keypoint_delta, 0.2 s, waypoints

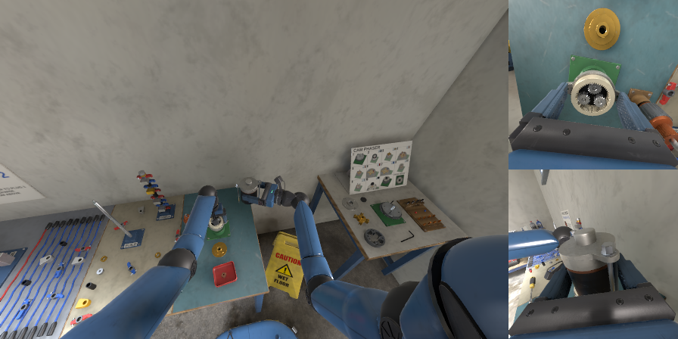R -25 631 507, -94 9 33, 33 0 95, 75. L -197 840 474, 0 100 -1, -98 0 -19, 88. Base. Camera 938, 0 70 71, 100 0 0

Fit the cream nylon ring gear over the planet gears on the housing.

R500498499504497509497497490 L500495499500501501500501501 B500500500
